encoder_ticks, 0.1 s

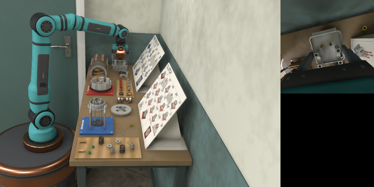R joints -24 1 104 7 71 120, 612 279 60, 2 15 -99, 99 -13 0, 92. Camera 265 -1710 776, 23 87 -44, 97 -22 7
1772,2058,3227,2133,2854,3408,92

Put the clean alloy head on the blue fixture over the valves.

1772,2059,3226,2133,2855,3408,52
